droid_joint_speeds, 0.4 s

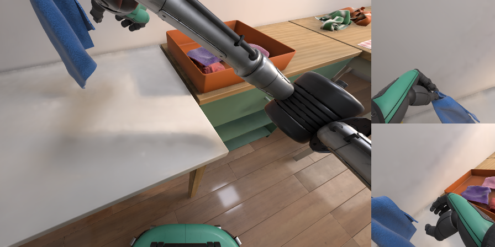R joints 98 2 -59 98 20 -87 122, 617 172 992, 43 73 -53, 87 -50 1, 34, tips 15 22 124, 21 71 125, 4 71 125, -12 72 122, -28 74 109. L joints -2 139 54 95 76 -83 75, 631 280 1130, 36 24 -90, -74 -51 -44, 0, tips 14 -42 126, 21 -55 127, 1 -52 127, -13 -47 122, -28 -49 109. Torso joints 80. Base. Head 0 32. Camera 246 0 1084, 59 0 -81, 0 -100 0

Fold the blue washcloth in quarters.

[0.01, -0.07, -0.02, -0.07, -0.05, -0.02, 0.05, 0.65, 0.000, 0.000, 0.000, 0.000, 0.000, 0.000, 0.000, 0.000, 0.000, 0.000, 0.000, 0.000, 0.000, 0.000, 0.000, -0.01, 0.01, 0.00, -0.01, 0.00, -0.04, 0.02, 1.00, 0.000, 0.000, 0.000, 0.000, 0.000, 0.000, 0.000, 0.000, 0.000, 0.000, 0.000, 0.000, 0.000, 0.000, 0.000, 0.000, 0.000, 0.000, 0.000, 0.00, 0.00]
